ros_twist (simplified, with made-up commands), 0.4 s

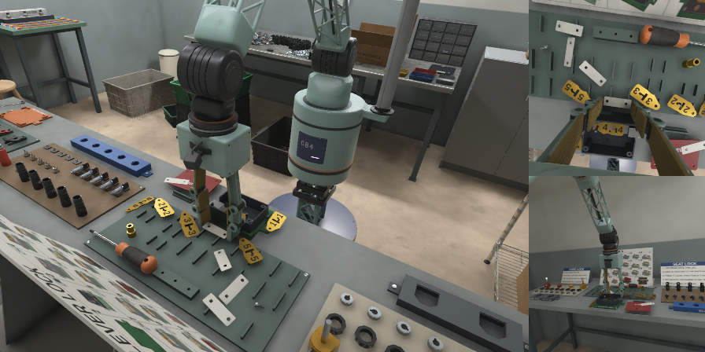R 816 63 884, 0 0 -100, -1 -100 0, 71. Base. Camera 1242 420 1386, -72 -41 -56, -52 85 5

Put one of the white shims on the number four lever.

twist: {linear: {x: 0.000, y: 0.000, z: 0.010}, angular: {x: 0.00, y: 0.00, z: 0.00}}
gripper: {position: 0.060}
cmd_vel: {linear: {x: 0.000, y: 0.000}, angular: {z: 0.000}}
